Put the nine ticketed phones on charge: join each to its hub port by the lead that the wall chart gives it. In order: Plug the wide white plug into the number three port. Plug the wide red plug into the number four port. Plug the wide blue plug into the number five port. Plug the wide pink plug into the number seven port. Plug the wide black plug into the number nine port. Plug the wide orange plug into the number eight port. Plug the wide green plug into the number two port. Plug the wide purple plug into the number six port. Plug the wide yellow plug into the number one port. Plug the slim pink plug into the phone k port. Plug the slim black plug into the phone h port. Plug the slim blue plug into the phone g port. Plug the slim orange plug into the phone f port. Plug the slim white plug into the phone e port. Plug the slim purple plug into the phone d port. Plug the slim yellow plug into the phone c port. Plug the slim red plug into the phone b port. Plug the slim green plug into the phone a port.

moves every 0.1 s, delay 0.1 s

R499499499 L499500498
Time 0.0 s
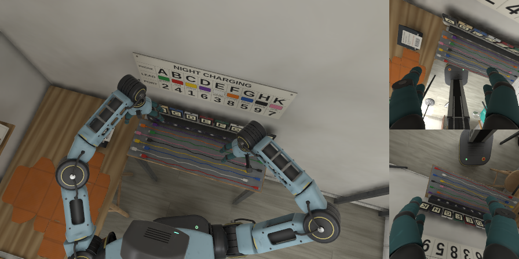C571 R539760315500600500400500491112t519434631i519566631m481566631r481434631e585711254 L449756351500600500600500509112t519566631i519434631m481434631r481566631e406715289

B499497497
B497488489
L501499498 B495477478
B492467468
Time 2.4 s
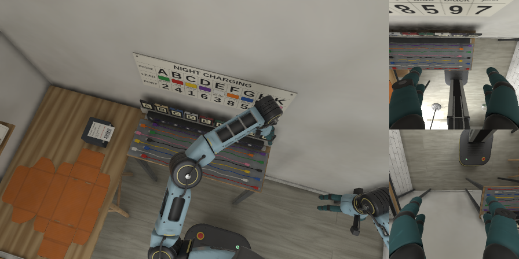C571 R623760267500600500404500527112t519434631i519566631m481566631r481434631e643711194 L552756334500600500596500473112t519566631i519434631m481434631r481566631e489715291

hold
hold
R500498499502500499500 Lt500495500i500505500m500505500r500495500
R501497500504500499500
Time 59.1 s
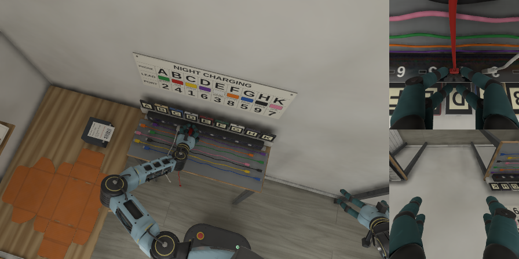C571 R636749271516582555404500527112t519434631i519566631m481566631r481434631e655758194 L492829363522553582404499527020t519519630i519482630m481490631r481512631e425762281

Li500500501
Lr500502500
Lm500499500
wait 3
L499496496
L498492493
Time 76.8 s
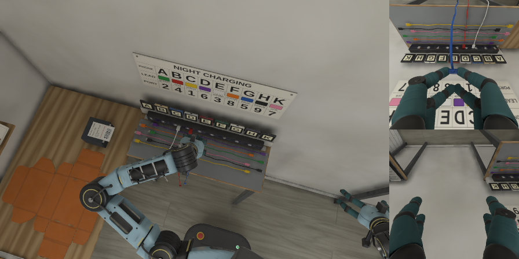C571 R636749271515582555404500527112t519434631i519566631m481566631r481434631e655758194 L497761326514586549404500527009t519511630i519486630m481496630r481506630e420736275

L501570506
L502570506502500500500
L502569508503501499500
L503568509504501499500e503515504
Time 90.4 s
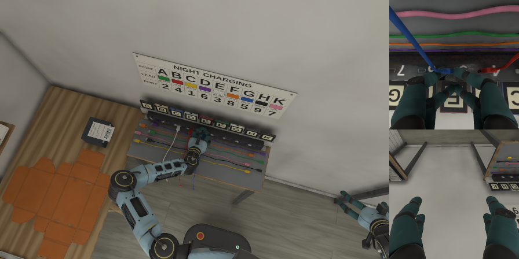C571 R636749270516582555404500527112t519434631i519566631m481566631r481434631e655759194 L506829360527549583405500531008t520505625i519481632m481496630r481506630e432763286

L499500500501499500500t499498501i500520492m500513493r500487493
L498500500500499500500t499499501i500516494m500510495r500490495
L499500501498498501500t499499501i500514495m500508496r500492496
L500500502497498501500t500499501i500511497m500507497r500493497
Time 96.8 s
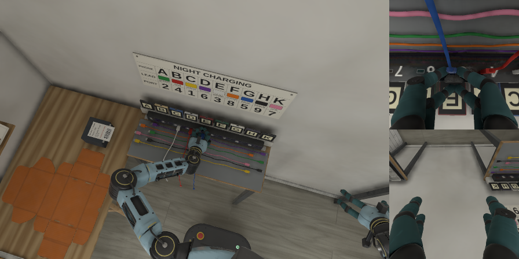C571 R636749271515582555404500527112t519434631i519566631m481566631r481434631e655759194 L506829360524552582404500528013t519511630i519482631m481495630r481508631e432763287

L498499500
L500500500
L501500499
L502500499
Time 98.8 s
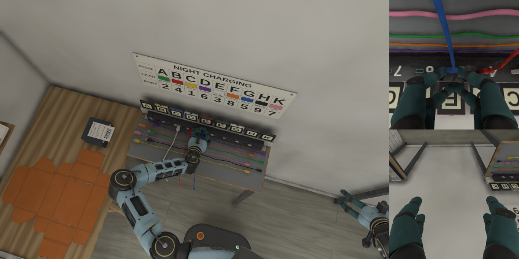C571 R636749270515582555404500527112t519434631i519566631m481566631r481434631e655759194 L505829360524553582404500528013t519511630i519482631m481495630r481508631e432763286

hold
hold
L499500501500501500500t500491495i500513496m500512494r500488494
L499500501500503500500t500483491i500526489m500523486r500477486
L500500500500505500500t500477485i500536480m500532476r500467476e499494501
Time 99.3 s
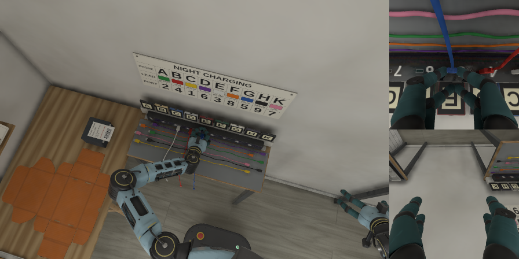C571 R636749271515582555404500527112t519434631i519566631m481566631r481434631e655759194 L506829360524553581404500528011t519509629i519482631m481495630r481507630e432763286

L500500500500506501500t500479487i499537480m500532476r500468477e498495500
L501499499500507500500
L501499499500506500500i499538479
L501499500
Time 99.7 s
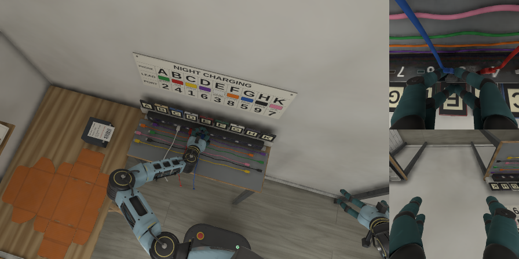C571 R636749271515582555404500527112t519434631i519566631m481566631r481434631e655758194 L506829360529553580406500535009t519506627i519481632m481496630r481506630e431762286

L501500501
L501500502
L501500503501501500500
L501500504
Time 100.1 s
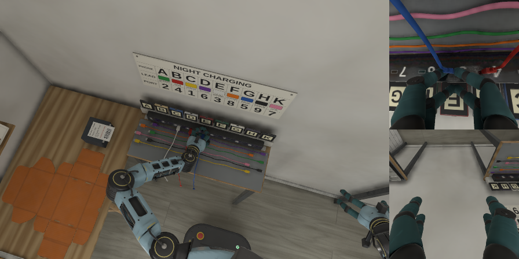C571 R636749271515582555404500527112t519434631i519566631m481566631r481434631e655758194 L506829360531553579407500537009t519506627i519481632m481496630r481506630e430762286

L502500505
L502500505500500500500
hold
L502500505
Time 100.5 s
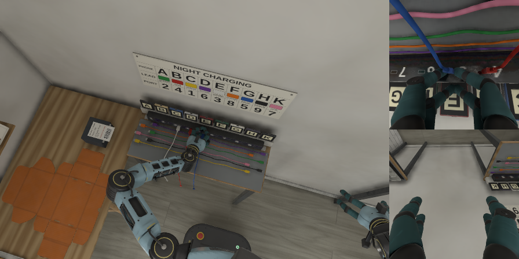C571 R636749270516582555404500527112t519434631i519566631m481566631r481434631e655758194 L506829361532553579407500538009t519506627i519481632m481496630r481506630e431762286

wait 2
Li499538479
hold
Li499538480
Li499538480
L502499503i499538480
L501499502i499538480
L501499501i499538479
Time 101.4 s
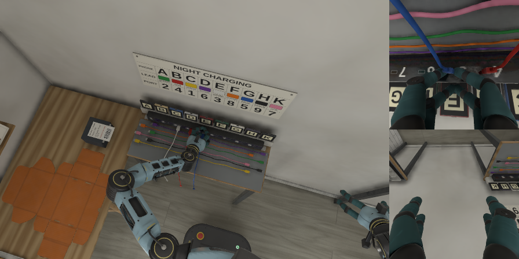C571 R636749270516582555404500527112t519434631i519566631m481566631r481434631e655758194 L506829361532553578407500538009t519506627i519481632m481496630r481506630e431761286

L501500500i499538479
L501500499i499538479
Li499538479
Lt499481488i499538479
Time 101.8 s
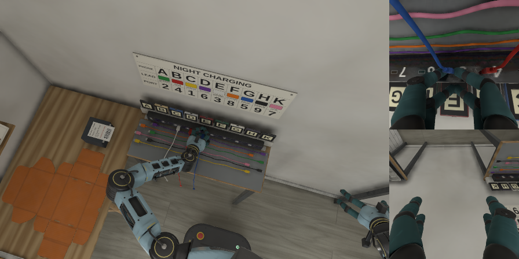C571 R636749271516582555404500527112t519434631i519566631m481566631r481434631e655758194 L506829360532553579407500538009t519506627i519481632m481496630r481506630e430762286

L501499500i498538479
Li498538479
Li498538479
Li498538479
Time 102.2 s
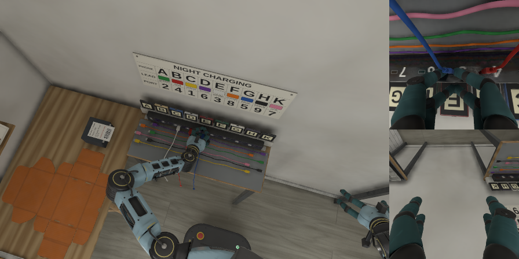C571 R636749271516582555404500527112t519434631i519566631m481566631r481434631e655758194 L506829360532553579407500538009t519506626i519481632m481496630r481506630e430762286

Lt500483490i498535482m500528479r500471480
L501500500501498500500t500488494i498526489m500521487r500479488
L501500499501497500500t500493497i498520493m500515492r500485492
L501499499500496500500t500497500i498516495m500511495r500489495
L501499499500495500500t500499501i499513496m500508497r500492497
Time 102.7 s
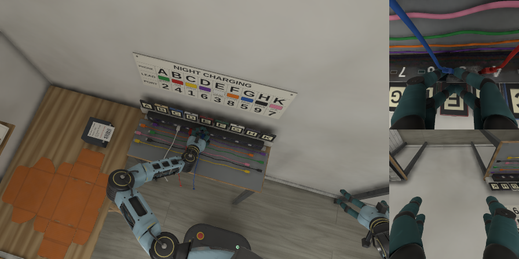C571 R636749271516582555404500527112t519434631i519566631m481566631r481434631e655758194 L506829360531553579407500537009t519506627i519480632m481496630r481506630e431762286

L501499499500494500500t500500501i499510497m500506498r500494498
L501500499500494500500t499500500i499508497m500504498r500496498
L501500499t499500501i499506498m500503499r500497499
Lt500500501m500502499r500498499
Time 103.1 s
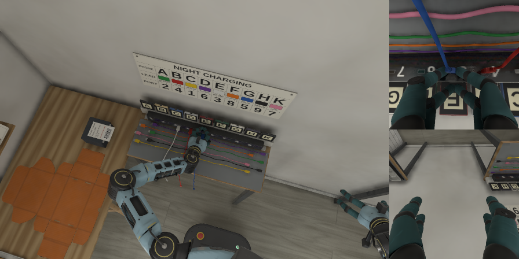C571 R636749271515582555404500527112t519434631i519566631m481566631r481434631e655758194 L506829360526553581405499531012t519510629i519482632m481495631r481507631e432762286

Lt500500501i500504499
L500499499m500502499r500498499
L499499498m500501499r500499499
L499500497t500499499i500503499
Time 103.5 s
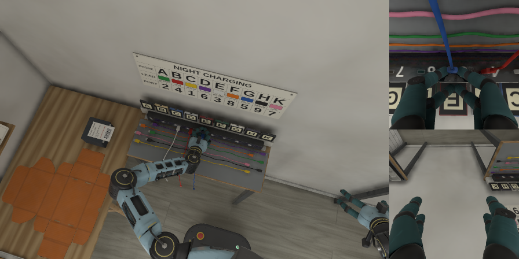C571 R636749271515582555404500527112t519434631i519566631m481566631r481434631e655758194 L506829360525553581404500529013t519512631i519483632m481495631r481508631e432763287

L499500497
Lr500499500
Lt500499500
Lm500501500
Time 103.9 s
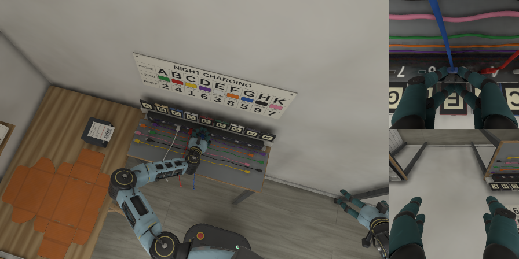C571 R636749271515582555404500527112t519434631i519566631m481566631r481434631e655758194 L506829359525553581404500529013t519512630i519483631m481494631r481508630e432763287

hold
Lt500499500
hold
hold
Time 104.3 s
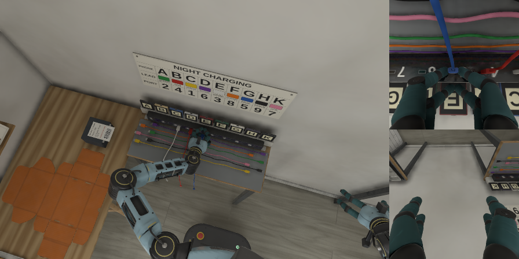C571 R636749271515582555404500527112t519434631i519566631m481566631r481434631e655758194 L506829359525553581404500529014t519513631i519483631m481494631r481509631e432763287

hold
hold
L499499499
L499499498t500495498i500505499m500505498r500494498
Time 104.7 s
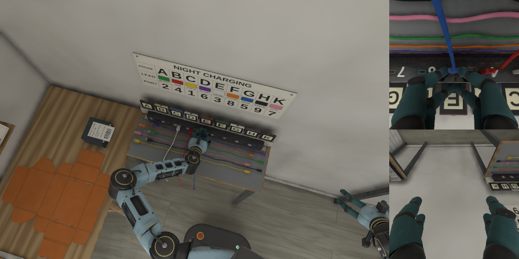C571 R636749271515582555404500527112t519434631i519566631m481566631r481434631e655758194 L506829359525553581404500529014t519513631i519483631m481494631r481509631e432763287

L499499497t500490495i500509497m500511495r500489495
L498498495t500486493i500514495m500515492r500485492
L498497493
L497495490498500500500t500489495i499515495r500486493
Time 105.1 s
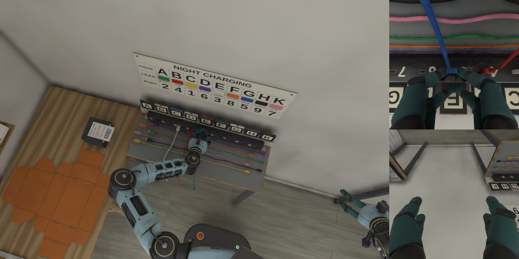C571 R636749271515582555404500527112t519434631i519566631m481566631r481434631e655758194 L506829359525553581404500529012t519511630i519483632m481495631r481507630e431763286

L495491485496500501500t500491496i499516494
L493486480493499502500t500491496i499516494
L491480473489499503500
L488475467486499504500
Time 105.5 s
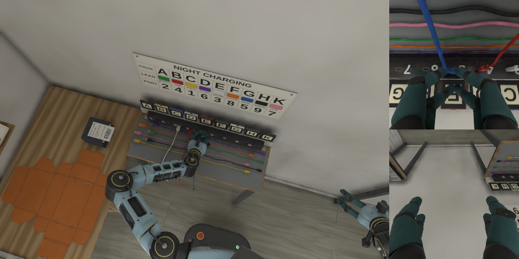C571 R636749271515582555404500527112t519434631i519566631m481566631r481434631e655758194 L505827355524556579404500529011t519509629i519482632m481496630r481507630e429761284

L486472463483499505500t500490495i499516494e481475485
L485471460482499505500i499516494
L483471459481500505500i499516494
L481472459481500505500t500491496i498516494
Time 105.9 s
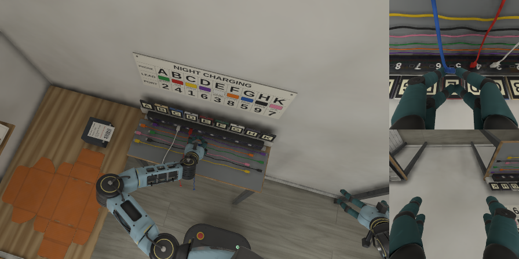C571 R636749271515582555404500527112t519434631i519566631m481566631r481434631e655759194 L501819344520569570404500527010t519508628i519482632m481496630r481507630e423754280

L478473459482500505500i498516494
L475474460482500505500i498516494
L472476462483500505500i498516494
L469479466484499504500i498516494
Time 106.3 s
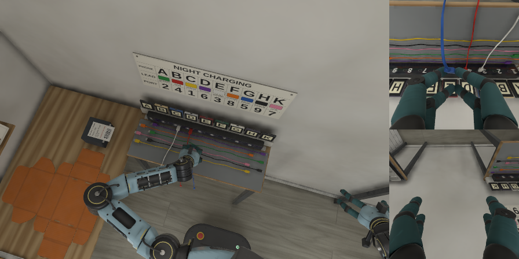C571 R636749271515582555404500527112t519434631i519566631m481566631r481434631e655759194 L495811332516581557404500527010t519508628i519482632m481496630r481507630e416750271

L466484473487498503500i498516494
L464489480489496503500i498516494
L462494489492494502500i498516494
L461499497495492502500i498516494
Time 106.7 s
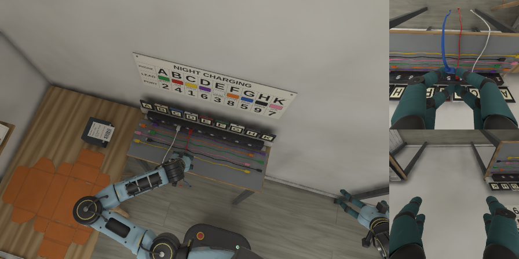C571 R636749271515582555404500527112t519434631i519566631m481566631r481434631e655759194 L483805321512590542403501525010t519508628i519482632m481496630r481507630e410750261

L459503503497490501500i498516494
L458505507499489501500i498516494
L457506508500489500500i498516494
L456506509500489500500i498516494e496507477
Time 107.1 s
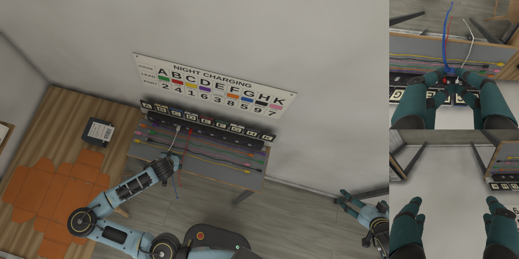C571 R636749271515582555404500527112t519434631i519566631m481566631r481434631e655759194 L471805322507592539401500516010t519508628i519482632m481496630r481507630e407751252

L456507508501488500500i498516494
L457508507502486500500i498516494
L459509505504484499500i498516494
L460510503505482498500i498516494
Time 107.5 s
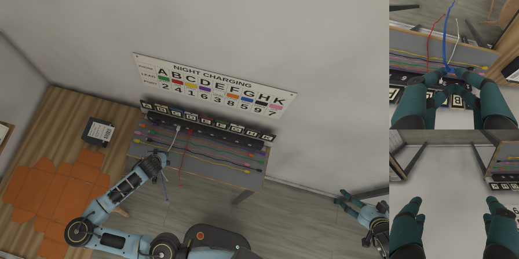C571 R636749271515582555404500527112t519434631i519566631m481566631r481434631e655759194 L457808325502591540400501503010t519508628i519482632m481496630r481507630e406753245

L461511501507480498500i498516494
L462511500508479498500i498516494
L464512498508478498500i498516494
L466512498509477497500i498516494
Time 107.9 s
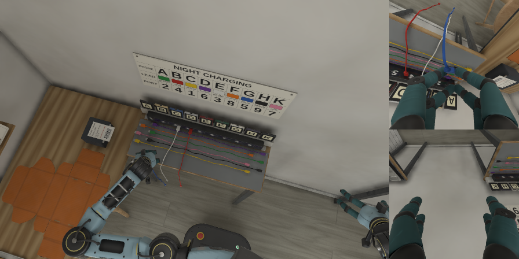C571 R636749271515582555404500527112t519434631i519566631m481566631r481434631e655758194 L444811326495589546402504483010t519508628i519482632m481496630r481507630e405754237

L468512498509477497500i498516494e501506484
L469512497509477497500i498516494e501506485
L470512497509477497500i498516494e501506487
L470512497509477497500i498516494e501505489
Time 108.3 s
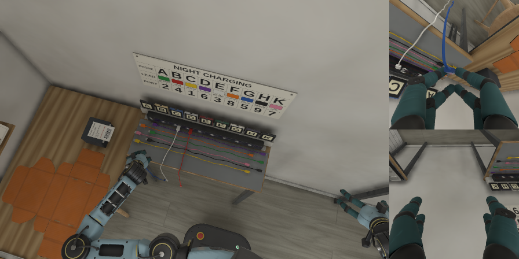C571 R636749271515582555404500527112t519434631i519566631m481566631r481434631e655758194 L434815326486584552409510459010t519508628i519482632m481496630r481507630e405755232

L471512497509477497500i498516494e501505492
L472513497509477497500i498516494e501507493
L473513498509478498500i498516494e501506497
L474514499509479498500i498516494
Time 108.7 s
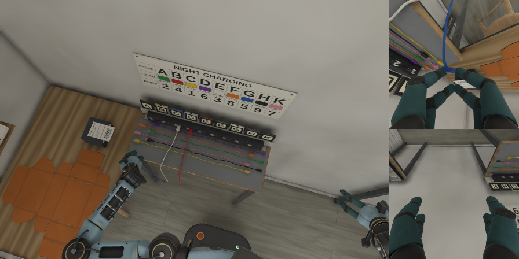C571 R636749271515582555404500527112t519434631i519566631m481566631r481434631e655758194 L424819325475580555423518439010t519508628i519482632m481496630r481507630e405757229

L475516501509479498500i498516494
L476518502510480498500i498516494
L478519504511480498500i498516494e499497516
L479520505511481499500i498516494e499493523
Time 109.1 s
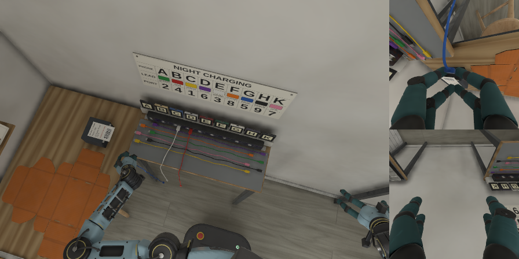C571 R636749271516582555404500527112t519434631i519566631m481566631r481434631e655759194 L415824326464575555439526425010t519508628i519482632m481496630r481507630e405758229

L481521506511481499500i498516494e499491528
L482522506511482499500i497516494e501492533
L484522506511482499500i497516494e502492535
L485521505510483499500i497516494e504494536
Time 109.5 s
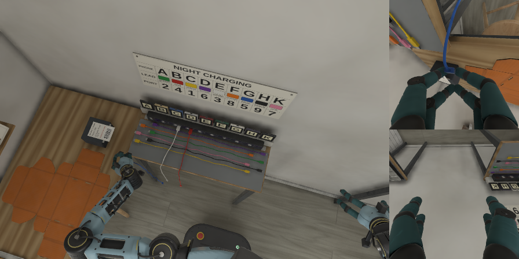C571 R636749271516582555404500527112t519434631i519566631m481566631r481434631e655758194 L409831328453569555456536418010t519508628i519482632m481496630r481507630e405756237

L486518505509484499500i497516494e505495534
L487515504508486499500i497516494e505497528
L489511503506490500500i497516494e505498522
L491507502505493500500i497516494
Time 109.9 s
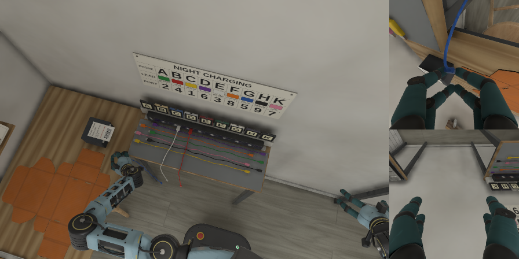C571 R636749271516582555404500527112t519434631i519566631m481566631r481434631e655758194 L404837330444564553472545416010t519508628i519482632m481496630r481507630e406754248

L494504501i497516494
Li497516494
Li497516494
Li497516494
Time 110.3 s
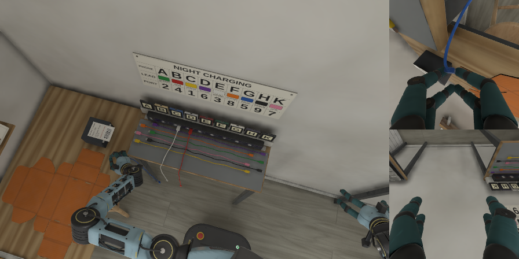C571 R636749271516582555404500527112t519434631i519566631m481566631r481434631e655759195 L401839331441562552477549416010t519508628i519482632m481496630r481507630e407754252

Li497516494
Li497516494
Li497516494
Li497516494
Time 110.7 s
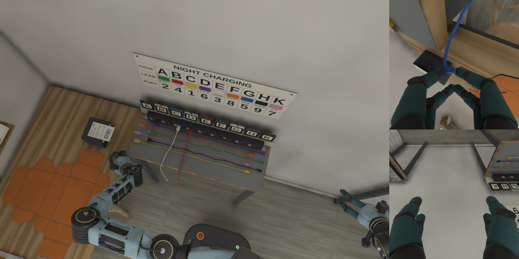C571 R636749271516582555404500527112t519434631i519566631m481566631r481434631e655759195 L401840331441562552477549416010t519508628i519482632m481496630r481507630e407754252

Li497516494
Li497516494
Li497516494
Li497516494
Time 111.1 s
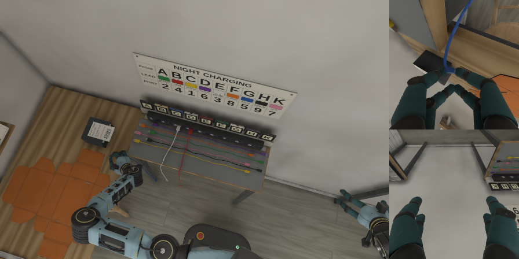C571 R636749271516582555404500527112t519434631i519566631m481566631r481434631e655759195 L401840331441562552477549416010t519508628i519482632m481496630r481507630e407754252

Li497516494
Li497516494
Li497516494
Li497516494
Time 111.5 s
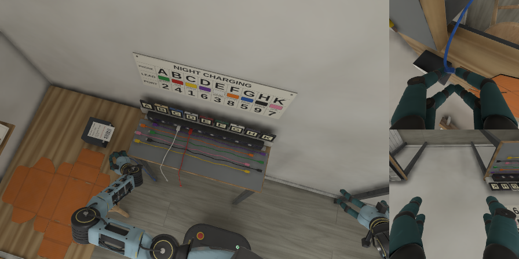C571 R636749271516582555404500527112t519434631i519566631m481566631r481434631e655759195 L401840331441562552477549416010t519508628i519482632m481496630r481507630e407754252

Li497516494
Li497516494
Li497516494
Li497516494
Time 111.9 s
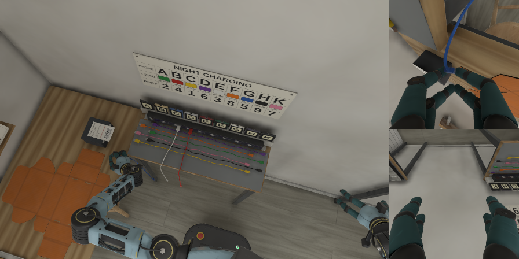C571 R636749271516582555404500527112t519434631i519566631m481566631r481434631e655759195 L401840331441562552477549416010t519508628i519482632m481496630r481507630e407754252

Li497516494
Li497516494
Li497516494
Li497516494
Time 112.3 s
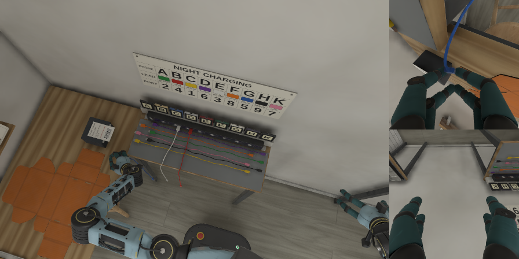C571 R636749271516582555404500527112t519434631i519566631m481566631r481434631e655759195 L401840331441562552477549416010t519508628i519482632m481496630r481507630e407754252

Li497516494
Li497516494
Li497516494
Li497516494
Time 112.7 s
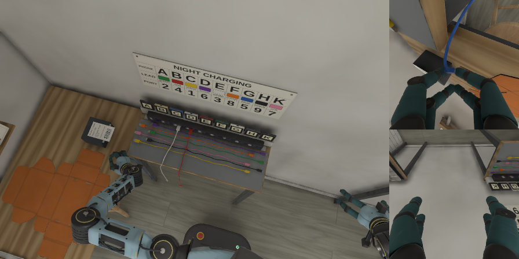C571 R636749271516582555404500527112t519434631i519566631m481566631r481434631e655759195 L401840331441562552477549416010t519508628i519482632m481496630r481507630e407754252

Li497516494
Li497516494
Li497516494
Li497516494
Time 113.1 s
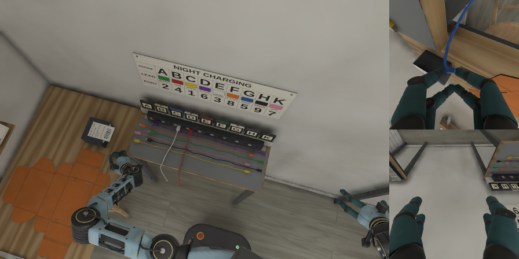C571 R636749271516582555404500527112t519434631i519566631m481566631r481434631e655759195 L401840331441562552477549416011t519508628i519482632m481496630r481507630e407754252

Li497516494
Li497516494
Li497516494
Li497516494
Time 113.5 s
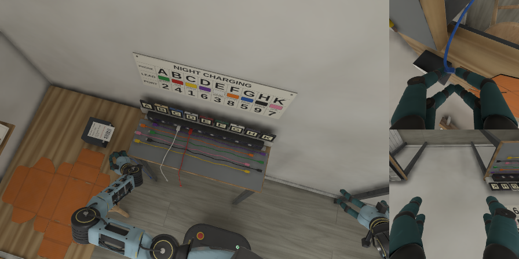C571 R636749271516582555404500527112t519434631i519566631m481566631r481434631e655759195 L401840331441562552477549416011t519508628i519482632m481496630r481507630e407754252

Li497516494
Li497516494
Li497516494
Li497516494
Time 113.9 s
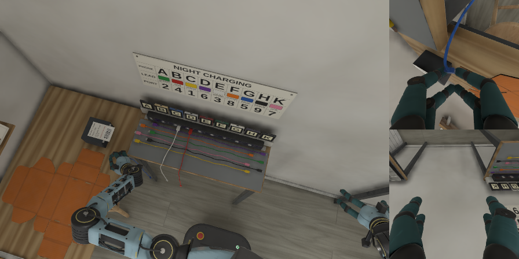C571 R636749271516582555404500527112t519434631i519566631m481566631r481434631e655759195 L401840331441562552477549416011t519508628i519482632m481496630r481507630e407754252

Li497516494
Li497516494
Li497516494
Li497516494
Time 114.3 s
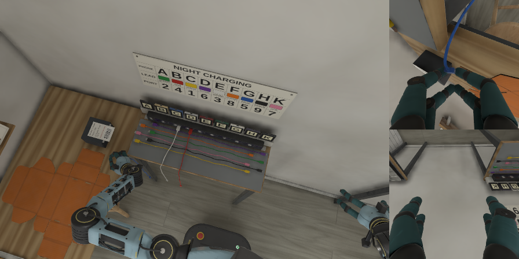C571 R636749271516582555404500527112t519434631i519566631m481566631r481434631e655759195 L401840331441562552477549416011t519508628i519482632m481496630r481507630e407754252

Li497516494
Li497516494
Li497516494
Li497516494
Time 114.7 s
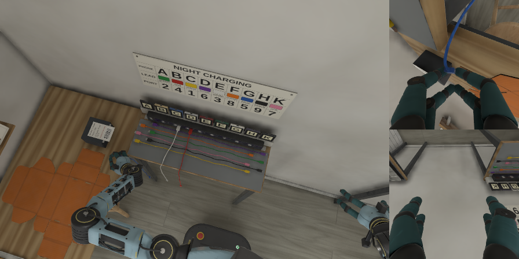C571 R636749271516582555404500527112t519434631i519566631m481566631r481434631e655759195 L401840331441562552477549416011t519508628i519482632m481496630r481507630e407754252

Li497516494
Li497516494
Li497516494
Li497516494
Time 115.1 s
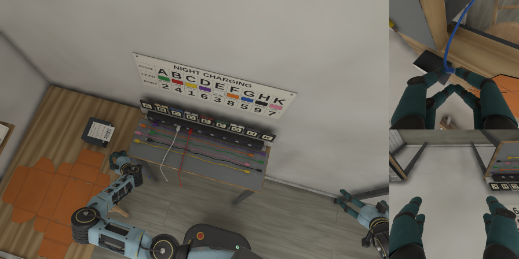C571 R636749271516582555404500527112t519434631i519566631m481566631r481434631e655759195 L401840331441562552477549416011t519508628i519482632m481496630r481507630e407754252

Li497516494
Li497516494
Li497516494
Li497516494
Li497516494
Li497516494
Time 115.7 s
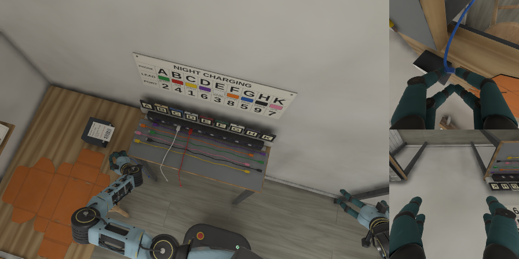C571 R636749271516582555404500527112t519434631i519566631m481566631r481434631e655759195 L401840331441562552477549416011t519508628i519482632m481496630r481507630e407754252

Lt500493497i498514495m500513493r500488494
L501501501t500495498i498512496m500510495r500490495
L501503502t500497499i498510497m500508496r500492497
L502505504500500499500t500497500i499509497m500507497r500493497
L503507505t500498500i499508498m500506498r500494498
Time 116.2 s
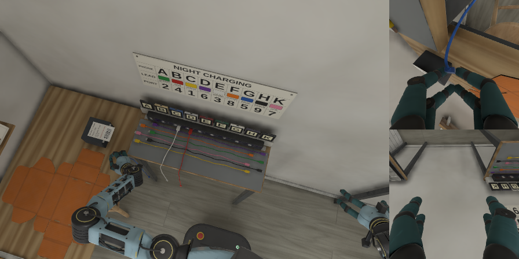C571 R636749271516582555404500527112t519434631i519566631m481566631r481434631e655759195 L401840331441562552477549416011t519509629i519482632m481495630r481507630e408754253

L503507506i499508498m500505498r500495498
L503508506t500498499i499507498
L503506505i499506498m500505498r500495498
L502505503i499506498m500504498r500496498
